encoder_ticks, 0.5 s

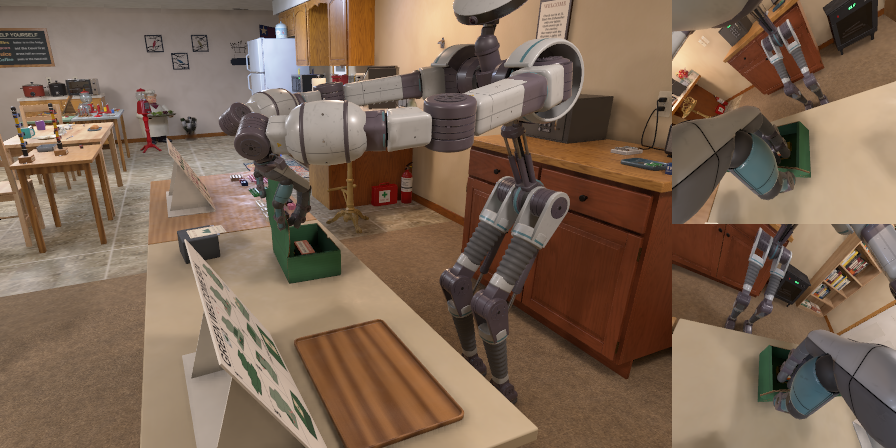R joints 105 27 -86 59 114 -95 -118, 818 -143 192, 15 5 -99, -84 54 -10, 19, tips 22 39 154, 30 79 154, 6 76 155. L joints 104 23 -82 50 109 -103 -129, 840 159 197, 15 -6 -99, 91 41 11, 24, tips 22 -34 153, 29 -79 154, 6 -77 154. Torso joints 475. Base. Camera 1126 1207 586, -35 -87 -35, -93 38 -2
3244,2358,1072,2720,3346,970,705,19,22,39,154,30,79,154,6,76,155,3237,2311,1113,2618,3286,880,580,24,22,-34,153,29,-79,154,6,-77,154,475,0,0,2048

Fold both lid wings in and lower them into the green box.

3243,2366,1074,2737,3342,983,722,12,22,40,153,30,70,155,6,74,154,3234,2321,1117,2637,3287,890,597,10,22,-40,153,29,-72,154,6,-68,155,475,0,0,2048
